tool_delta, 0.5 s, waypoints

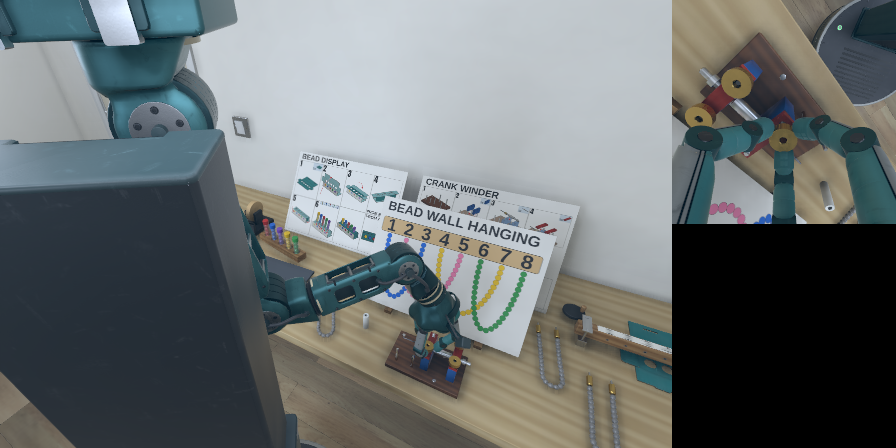R 185 646 473, 1 100 0, -99 1 17, 20, tips 0 -19 152, 15 9 152, -16 9 152. Base. Camera 738, -2 56 83, 100 3 0

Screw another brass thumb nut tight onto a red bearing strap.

R500499506501500500485t500506498i493496497m508493496 B500500500
